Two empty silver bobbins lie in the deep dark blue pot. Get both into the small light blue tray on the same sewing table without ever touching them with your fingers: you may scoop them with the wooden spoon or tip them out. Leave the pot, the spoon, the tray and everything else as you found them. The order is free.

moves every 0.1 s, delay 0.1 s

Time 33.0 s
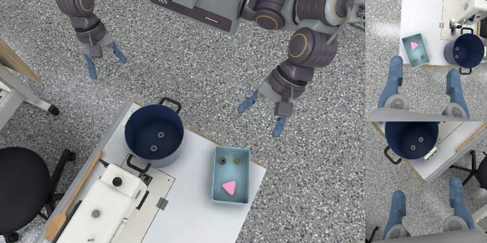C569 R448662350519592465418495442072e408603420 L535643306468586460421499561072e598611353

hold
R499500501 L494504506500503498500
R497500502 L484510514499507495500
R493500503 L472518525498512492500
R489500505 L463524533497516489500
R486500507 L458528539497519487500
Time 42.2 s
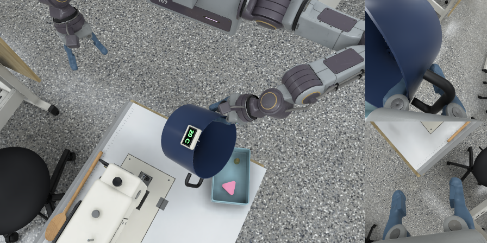C569 R434662357519592465418495442072e402607430 L516681326425564517509484598009e607639349

L510501486511493522500
L510500488511493522500
L509499489510494523500
L510499490510495523500
L511498490510496523500
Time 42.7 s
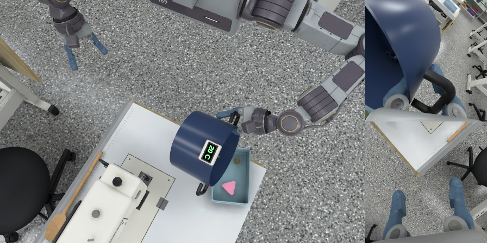C569 R434662357519592465418495442072e402607430 L519681321408535519508471595008e612653356

L513499491509497521500
L514499492508498518500e503510508
L514499493506499515500e502506505
L512499493505500513500e500506503
L511499493504500512500e500506503
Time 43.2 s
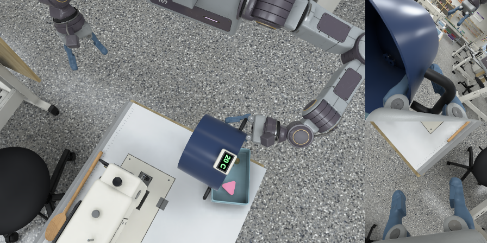C569 R434662357519592465418495442072e402607430 L525681318402510519514462591008e613657360

L510499494504500511500e499508501
L510500494504500511500
L511500495504500511500
L511500494504499511500
L511499494504499511500
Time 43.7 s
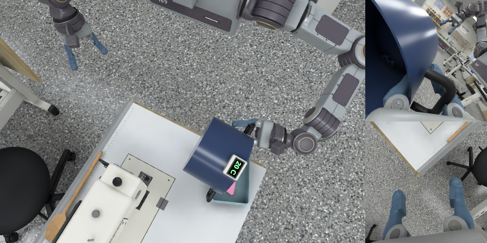C569 R434662357519592465418495442072e402607430 L529681316402495519519458589007e612661360

L510499494504500510500
L509499495503500510500
L506499497
hold
L502499499500500502500
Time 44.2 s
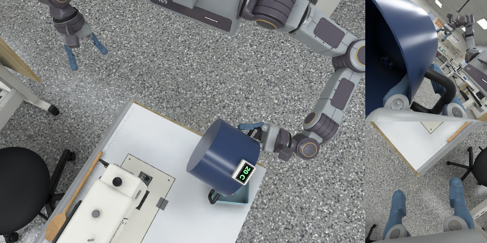C569 R434662357519592465418495442072e402607430 L532681314403484518524456587007e611666361

hold
hold
hold
hold
hold
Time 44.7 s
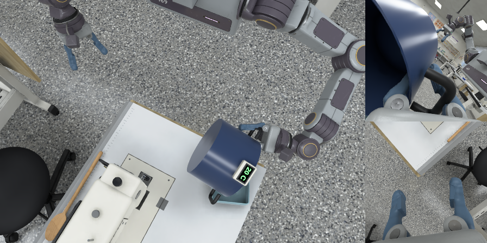C569 R434662357519592465418495442072e402607430 L533681314403484518524455586007e611666361

hold
hold
hold
hold
L499498500498500501500
L495497502497500498500
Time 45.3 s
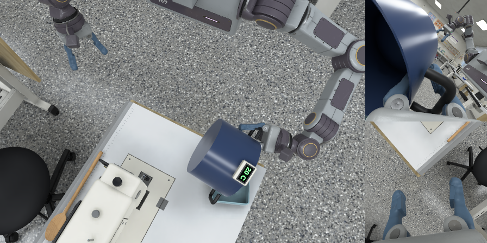C569 R434662357519592465418495442072e402607430 L533681314403484518524455586007e611666361

L490494505494500493500
L484491507492500488500
L480488510490500484500
L477487511489500481500
L477487512488500480500
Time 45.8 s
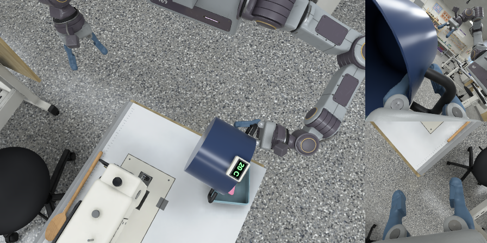C569 R434662357519592465418495442072e402607430 L527679316402500518517458589007e613658360

L478489512488501480500
L481492511487502480500
L484495510487503480500
L486496510487504480500
L488496511486505480500
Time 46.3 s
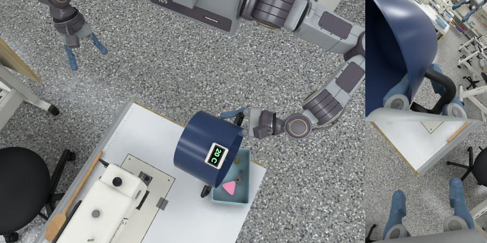C569 R434662357519592465418495442072e402607430 L519676321407532518507468595007e612652356

L488495512486505481500
L487494514486506482500
L485494515485506483500
L484494517485506483500
L482495518485506483500
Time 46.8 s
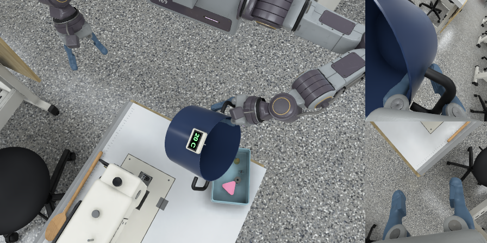C569 R434662357519592465418495442072e402607430 L514675326421560516507483598007e607640349

L481498519484506482500
L480501519484506483500
L479507518483506483500
L479512518484505483500
L478518517483505483500
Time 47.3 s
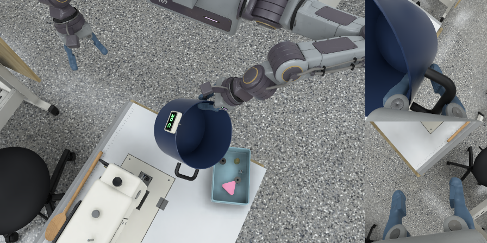C569 R434662357519592465418495442072e402607430 L506676334441580507512500599007e594621341

L477522517483506483500
L475526515483506484500
L474529514483506484500
L473531512483506484500
L472532511482506484500
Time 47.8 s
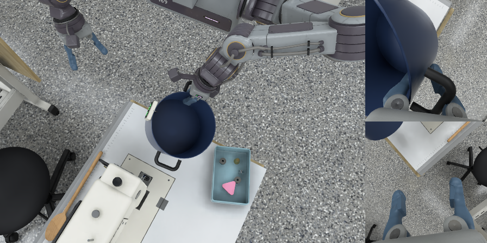C569 R434662357519592465418495442072e402607430 L496686340463593492522517596008e564605336

L471534508482505485500
L471536506483505486500
L475535503486504489500
L480531500489503492500e442520510
L488521498493502496500e466517505
